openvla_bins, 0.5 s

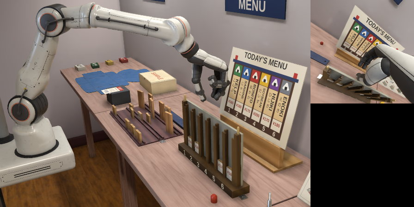R 199 -30 1354, 8 93 36, 93 -20 31, 27, tips 22 43 176, 33 91 178, 9 91 178, -14 57 94, -31 56 84. Base. Camera 732, -8 -93 -36

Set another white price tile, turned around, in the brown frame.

107 110 156 131 165 144 51 128 128 128 128 128 128 128 128 128 128 128 128 128 128 128 128 128 128
